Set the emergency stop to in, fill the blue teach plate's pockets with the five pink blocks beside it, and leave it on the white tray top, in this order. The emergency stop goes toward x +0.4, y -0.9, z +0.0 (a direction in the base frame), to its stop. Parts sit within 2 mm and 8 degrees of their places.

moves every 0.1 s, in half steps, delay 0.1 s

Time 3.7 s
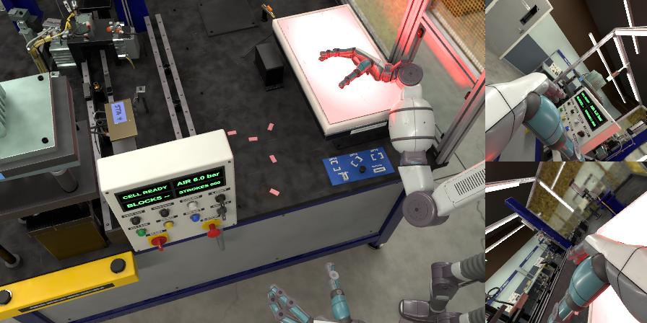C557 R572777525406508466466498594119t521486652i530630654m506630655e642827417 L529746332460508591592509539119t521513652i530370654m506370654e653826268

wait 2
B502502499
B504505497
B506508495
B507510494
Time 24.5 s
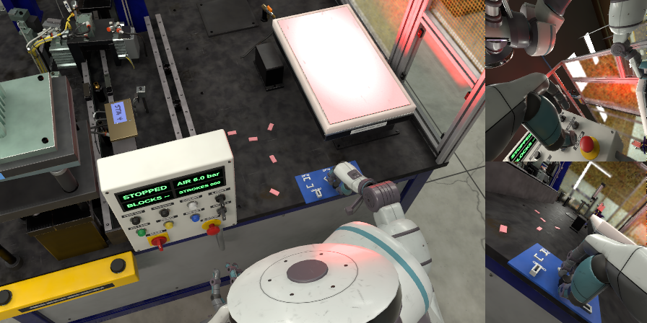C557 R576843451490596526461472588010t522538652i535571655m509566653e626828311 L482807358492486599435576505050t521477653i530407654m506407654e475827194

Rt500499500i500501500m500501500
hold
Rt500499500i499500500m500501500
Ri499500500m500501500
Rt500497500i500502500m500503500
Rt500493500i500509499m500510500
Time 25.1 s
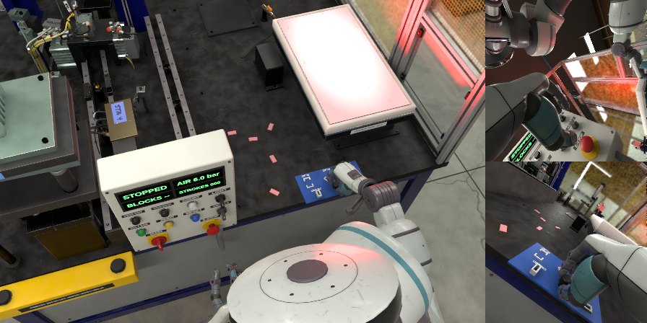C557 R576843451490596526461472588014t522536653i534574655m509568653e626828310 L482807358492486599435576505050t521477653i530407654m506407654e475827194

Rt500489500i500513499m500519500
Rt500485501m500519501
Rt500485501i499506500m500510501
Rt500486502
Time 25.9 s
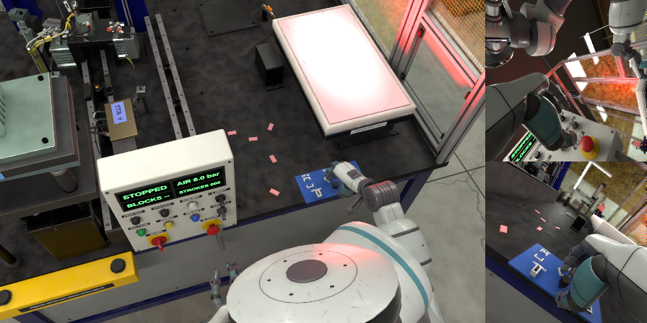C557 R576843451490596525461473588047t521520653i533587654m509587654e627828311 L482807358492486599435576505050t521477653i530407654m506407654e475827194

R495458503t500507500
R486446508t500510500
R479442512t500509499
R479454512t500506499
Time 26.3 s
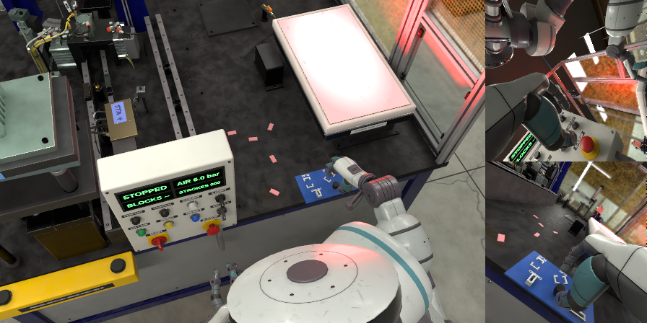C557 R574834452489596526461472588042t521525653i533587654m509587654e628828314 L482807358492486599435576505050t521477653i530407654m506407654e475827194

R484470509t500503500
R491484505
R497494502
hold
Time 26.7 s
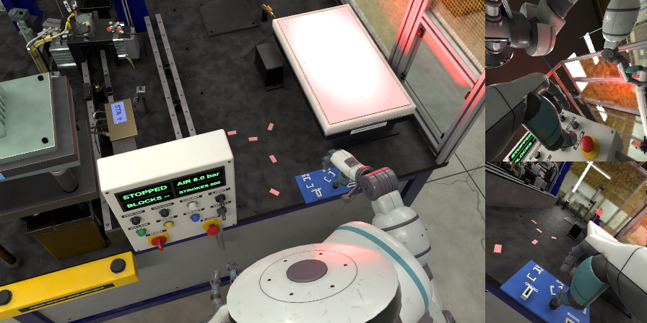C557 R571829453490596526461472588038t521529653i533587654m509587654e628829321 L482807358492486599435576505050t521477653i530407654m506407654e475827194

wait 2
Rt500499500i500502501m500499500
Rt499490502i498512503m499490495
Rt500475502i496526502m498471472
Rt500466500i491533499m499471454
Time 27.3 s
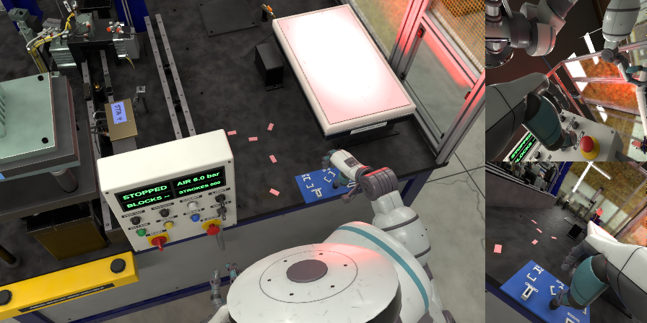C557 R571829453490596526461472588044t521523654i533595657m508581651e628829321 L482807358492486599435576505050t521477653i530407654m506407654e475827194

Rt501470498i493530496m498482453
Rt500480496i495517496m500495471
Ri495507497m502497488
Rm501498492
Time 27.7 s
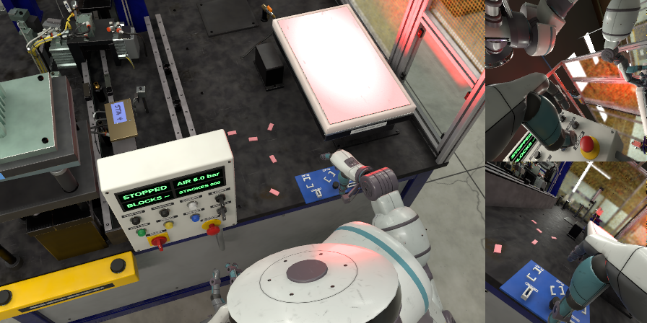C557 R571829453490596526461472588082t521489653i525628654m507556599e628829321 L482807358492486599435576505050t521477653i530407654m506407654e475827194

hold
hold
hold
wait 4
R495498503499506498500t500507501i500491502
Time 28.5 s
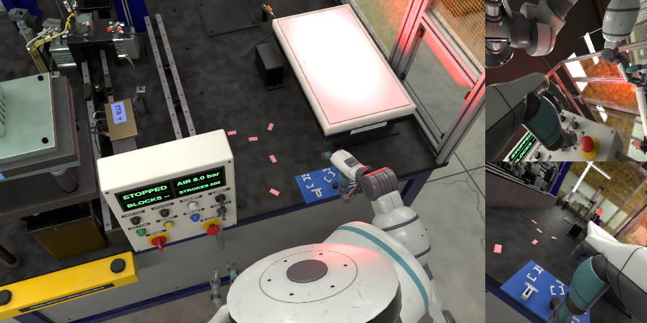C557 R571829453490596526461472588084t521487652i521629652m508554593e628829321 L482807358492486599435576505050t521477653i530407654m506407654e475827194

R487498505497512499500t500511501i500487502
R473494513496524500500t500513502i500486502
R461492520495534499500t500512501i500488501
R448492525494544497500t500511500i500489500
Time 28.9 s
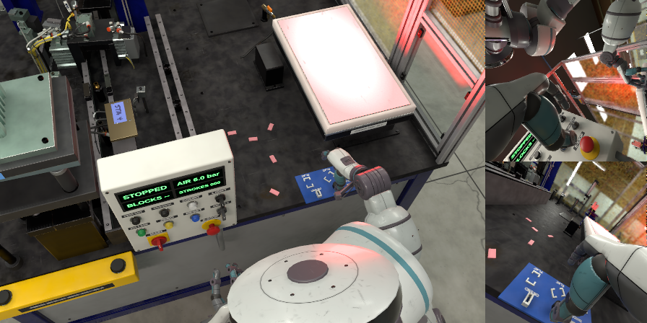C557 R568828455492597525471474592066t521498653i521615655m508554593e623832323 L482807358492486599435576505050t521477653i530407654m506407654e475827194

R442494528491552496500t500511500i500489498e393544571
R442496531490556499500t500509498i500490492e405532584
R440498532490558499500t501510492i502491487e404524590
R440508532488558500500t502511485i503491484e416516594
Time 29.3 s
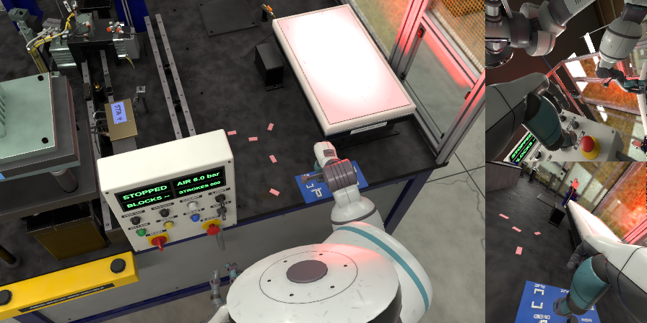C557 R558827461500598519506481598045t521512652i522600650m508554593e602841336 L482807358491486599435576505050t521477653i530407654m506407654e475827194

R437508534489560501500t503510482i503491488e406508593
R439516535489560501500t502507487i502491493e390506581
R437518534490560503500t500507494i501490498
R438524533490560503500t500509498i501495500
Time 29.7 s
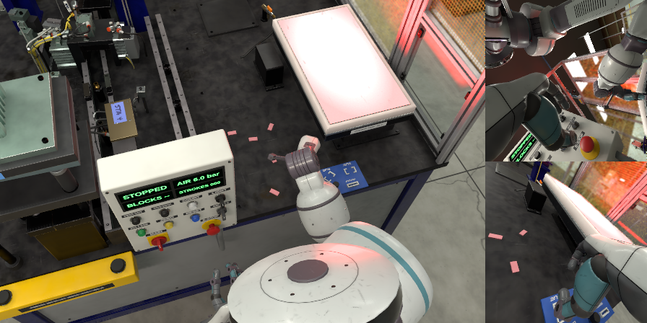C557 R548830466504599512541487591028t524523635i525590635m508554593e583844353 L482807358491486599435576505050t521477653i530407654m506407654e475827194

R438528533490560503500t500509499i501495500
R439534535491560505500t500507500e364484544
R441538534494558506500t500496500i500496499e368478534
R444540532494556506500t501502498i501491497m500500497e384472532
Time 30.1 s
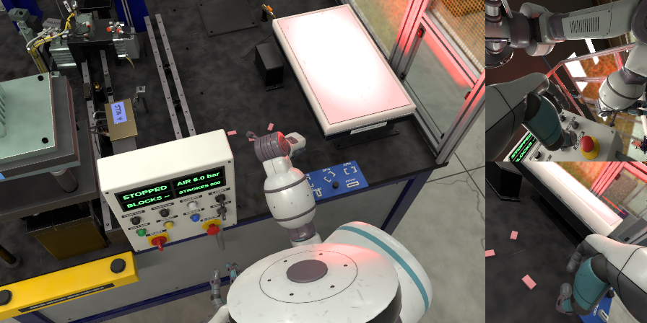C557 R534836474502600503578497562014t524534633i526582635m508554593e556842364 L482807358491486599435576505050t521477653i530407654m506407654e475827194

R450538529496550505500t500499500i499500500m500501500
R464530521498536504500t500503500
R478522510499522503500t499502501i499505502
R491508505
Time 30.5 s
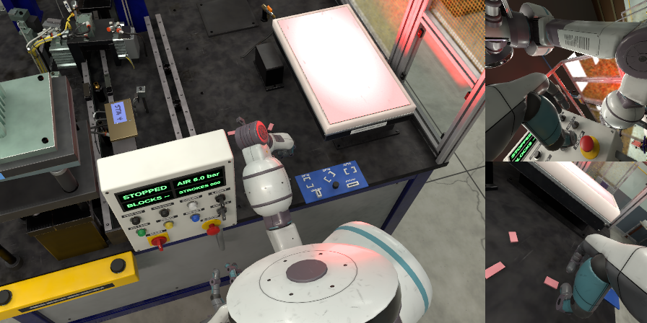C557 R526843478499600500593501538014t524533633i526580634m508554592e536837370 L482807358491486599435576505050t521477653i530407654m506407654e475827194

Rt500501500
R500500500500500500500
hold
hold
R498506504
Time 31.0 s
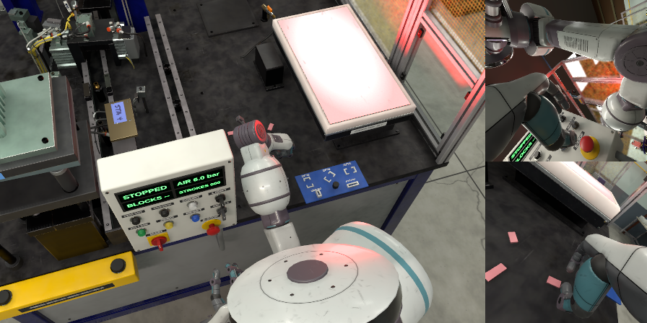C557 R525844479498600500594502533013t524535633i526582635m508555593e534836370 L482807358492486599435576505050t521477653i530407654m506407654e475827194

R496516509
R494528513498498501500
R495534515
R497530511
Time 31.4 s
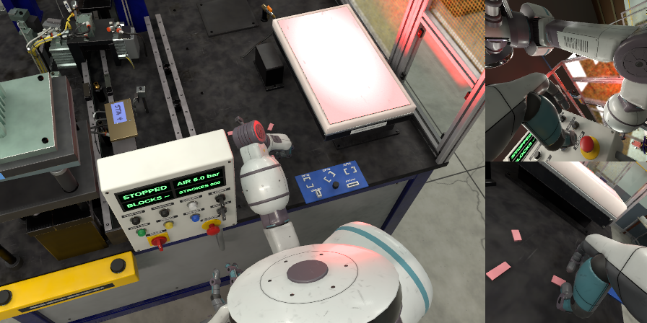C557 R524847480498600499594502534013t524535633i526582635m508555593e534836370 L482807358492486599435576505050t521477653i530407654m506407654e475827194

R499522505
R498514501
R499508498
R499504498
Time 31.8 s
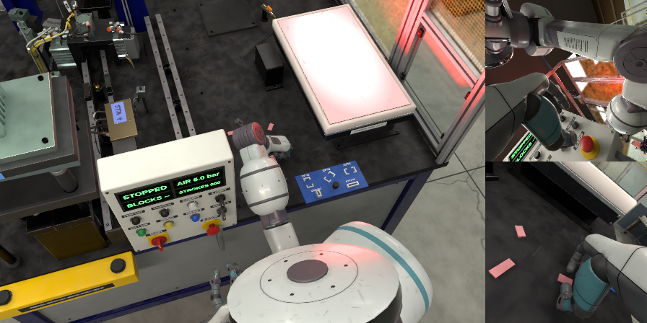C557 R523852482498600499594502534013t524535633i526582635m508555593e534836370 L482807358492486599435576505050t521477653i530407654m506407654e475827194

R500502500
hold
Rt500503500i500497500
Rt500505500i501495500
Rt500504500
Ri501495500
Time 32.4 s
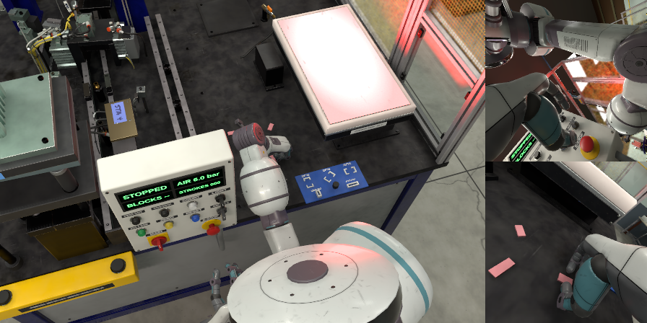C557 R524852482498600499594502534010t524537633i526579635m508555593e534836370 L482807358492486599435576505050t521477653i530407654m506407654e475827194

Rt500501500i500496500
Rt500501500i500496500
Rt500503500i500496500
Rt500504500i501496500
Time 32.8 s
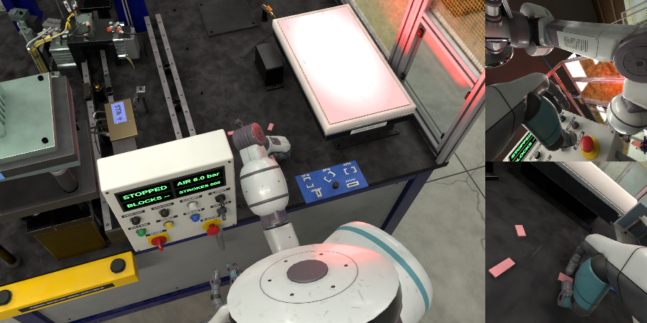C557 R524852482498600499594502534005t524539633i527575635m508555593e534836370 L482807358492486599435576505050t521477653i530407654m506407654e475827194

Rt500504500i501496500
Rt500500499i500499499
Rt500502498i500497498m500499497
Rm500499496
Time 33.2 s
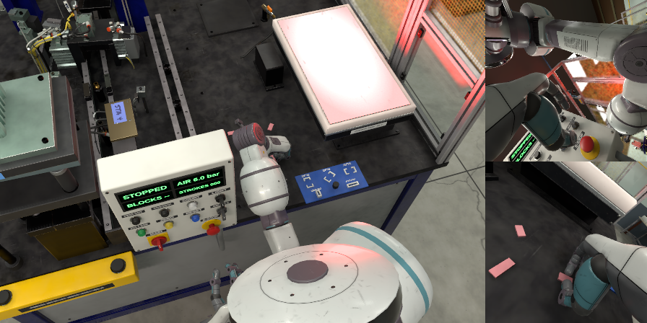C557 R523852482498600499594502534002t524541634i527572636m508555593e534836370 L482807358492486599435576505050t521477653i530407654m506407654e475827194

R500500500t500504499
R500496500i501497499m500500496
R500490500m501500496
R500484500m501500496
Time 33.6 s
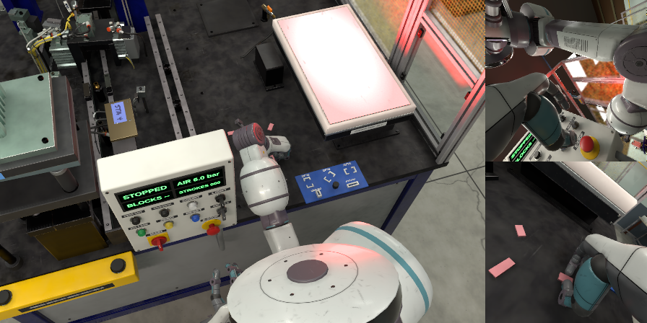C557 R523852482498600499594502534001t524541633i527572635m508554589e534836370 L482807358492486599435576505050t521477653i530407654m506407654e475827194

R500474500m500500496
R500460500
R500456500i500496498m500501497
R500466500
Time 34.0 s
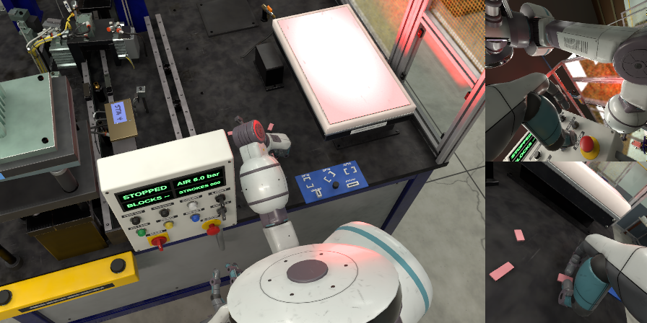C557 R523847482498600499594502534001t524541633i528572635m509554583e533835371 L482807358492486599435576505050t521477653i530407654m506407654e475827194

R500480500
hold
hold
hold
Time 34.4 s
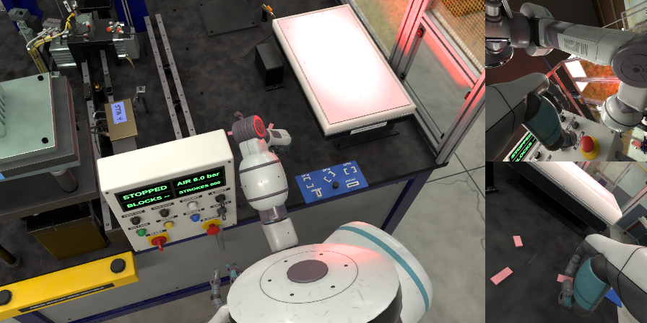C557 R523842482498600499594502534002t524541633i527572635m509555582e532835373 L482807358492486599435576505050t521477653i530407654m506407654e475827194

hold
R509498492500494500500e519510494
R521496481500486500500
R547494462500470500500
R569490447503456501500
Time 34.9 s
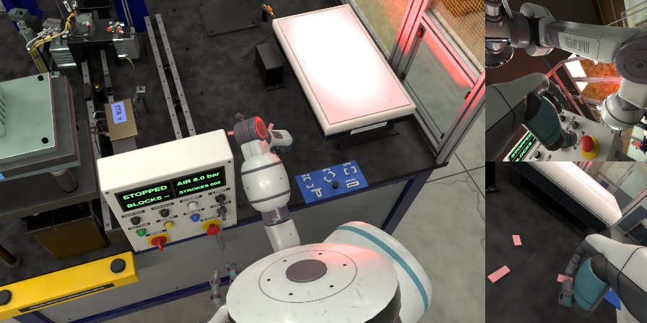C557 R525842480498600499592502538002t524541634i527572635m509555582e535836372 L482807358492486599435576505050t521477653i530407654m506407654e475827194

R591488438503444501500e625542424
R603484439504440500500e642536421
R612482450505436501500e652524422
R613488460506436503500e652512422
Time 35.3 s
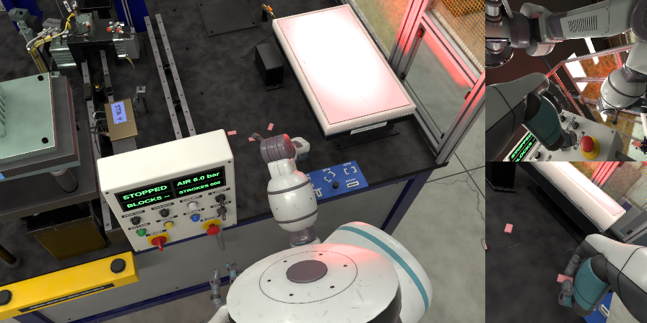C557 R541839469499600501573500568002t524541634i527572635m509555582e558844358 L482807358492486599435576505050t521477653i530407654m506407654e474827194

R613490477510436506500e652498427
R612496487511438507500e650488428
R610504499511440507500e645476435
R607512510510444510500e637466445
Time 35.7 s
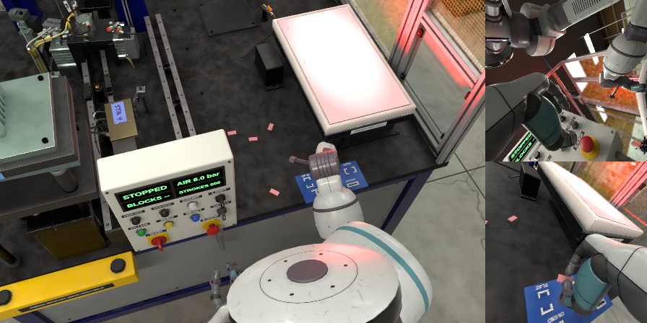C557 R563837463496600506536496593002t524541634i527572635m509555582e588844343 L482807358492486599435576505050t521477653i530407654m506407654e474827194

R602520522511446512500
R595526529511448515500
R581528529508454514500
R566530527507464512500
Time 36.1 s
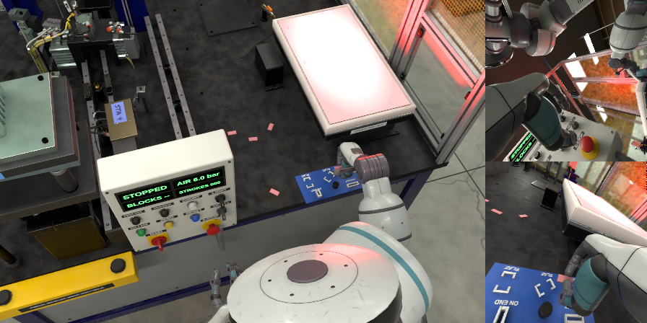C557 R583840466487599509498490600002t524541634i527572635m509555582e615836334 L482807358492486599435576505050t521477653i530407654m506407654e475827194

R543528519505478509500
R525524511503490505500
R510516506
R503510501t502504498m500500499
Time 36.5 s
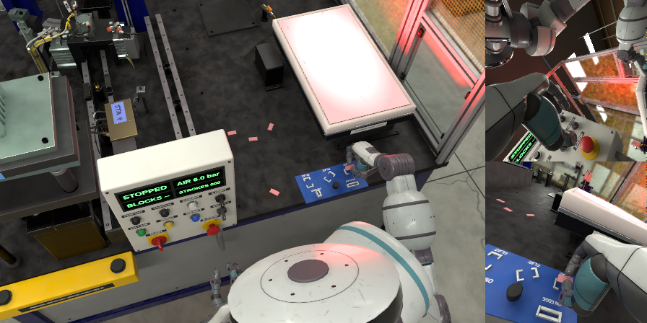C557 R592845470480598509480487597002t524541634i527572635m509555582e626831333 L482807358492486599435576505050t521477653i530407654m506407654e475827194

hold
hold
hold
R502506499501498502500
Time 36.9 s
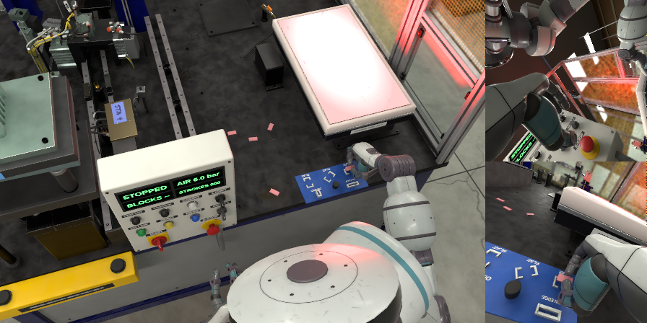C557 R592846470480597510480486597002t525541634i527572635m509555581e625831333 L482807358492486599435576505050t521477653i530407654m506407654e475827194

R502512499500498504500
R503514498500500504500
R502512499
R499508498
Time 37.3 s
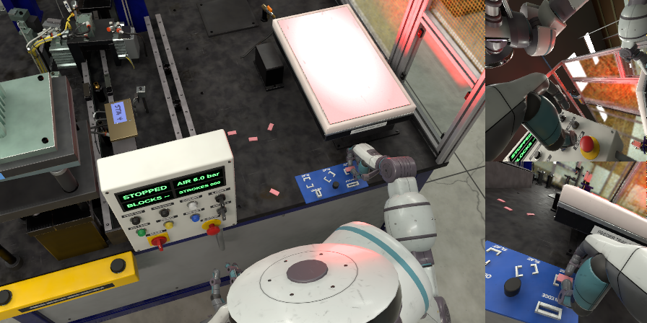C557 R593848470478597510480486597002t525541634i527572635m509555581e625831332 L482807358492486599435576505050t521477653i530407654m506407654e475827194

R497504499499500503500
R497502499499498505500
R499504498496498509500
R501504497494500513500
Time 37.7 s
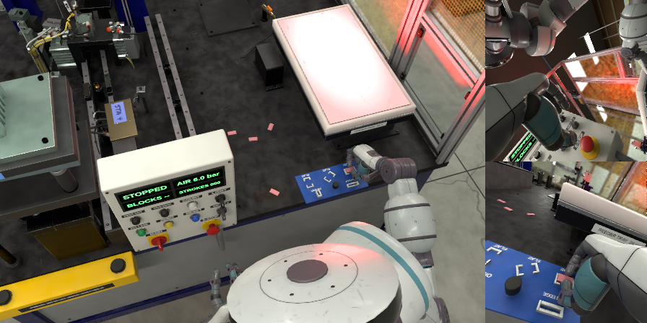C557 R592849470476597509480485597002t525541634i527572635m509555581e625831332 L482807358492486599435576505050t521477653i530407654m506407654e475827194

R502504499489500513500
R501504502483500507500
R502504503479500500500e512492537
R500504504481500495500
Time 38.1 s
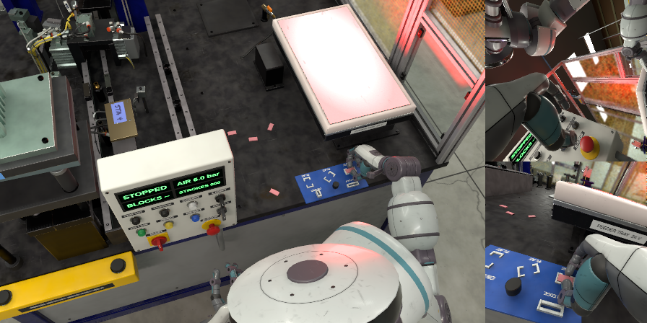C557 R592849470468595502480491598002t525541633i527572635m509555581e626830334 L482807358492486599435576505050t521477653i530407654m506407654e475827194

R500504504485500495500
R501502502491500496500
R501502502
hold
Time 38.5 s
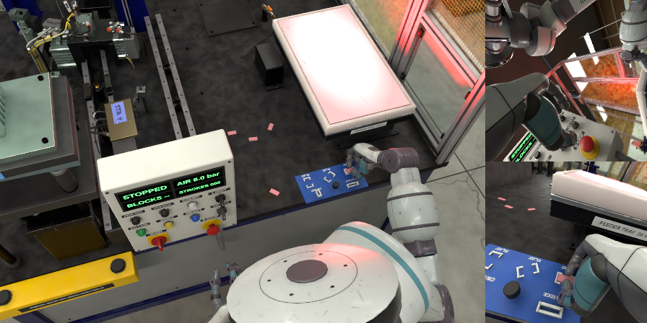C557 R592850470471595492480502598002t525541633i527572635m509555581e628829340 L482807358492486599435576505050t521477653i530407654m506407654e475827194

hold
Rt499503499i500498499
Rt500501500i500499500
Rt500499500i500501500
hold
Rt500498500i500502500
hold
Rt500496500i499504500
Rt500495500i499504500
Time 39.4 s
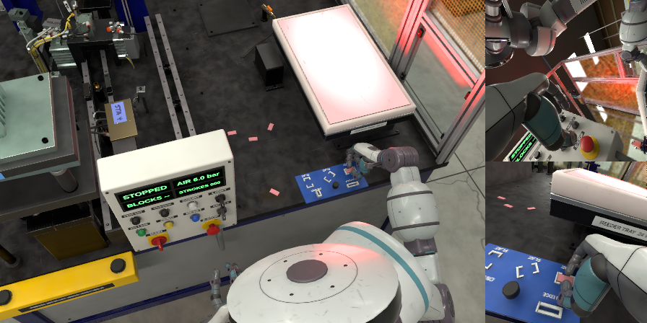C557 R593850470471595492480502598004t525540633i527573635m509555581e629829341 L482807358492486599435576505050t521477653i530407654m506407654e475827194

Ri500502500
hold
Rt500500501
R500494500t499501500i500502500m499499512
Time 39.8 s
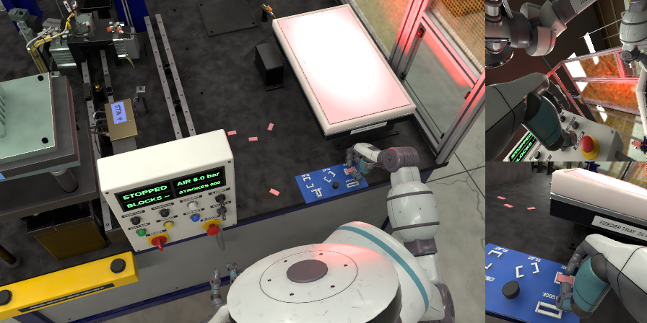C557 R593850470471595492480502598010t525535633i527576635m509555581e629829341 L482807358492486599435576505050t521477653i530407654m506407654e475827194

R499488498i499505500m500500508
R493476495499500503500t499499499i499505500m500500508
R481466488t499499500m500501504
R455460473498502508500
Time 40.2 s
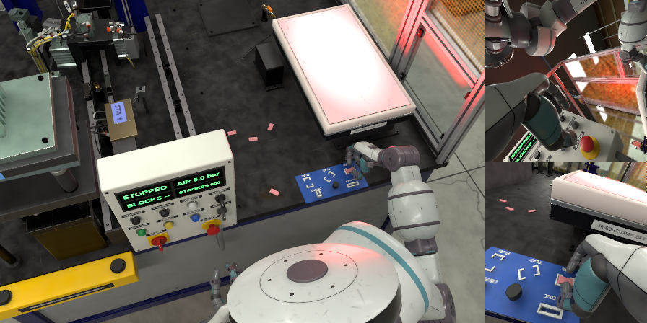C557 R592847469470595492480502598012t524535633i526581635m509554590e629828341 L482807358492486599435576505050t521477653i530407654m506407654e475827194

R427462461495504512500m500500502
R401470460495506515500
R387474468495506515500
R378484484493506516500e435534512
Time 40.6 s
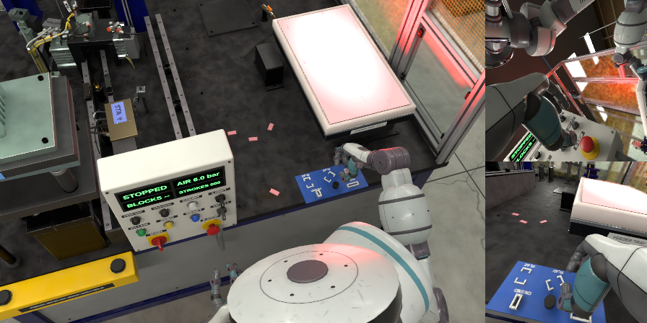C557 R576840462462592491483503599013t524535633i526581635m509554593e625831339 L482807358491486599435576505050t521477653i530407654m506407654e475827194

R376490504494506517500
R378498528496506516500
R382504544495506515500
R389510559496506514500
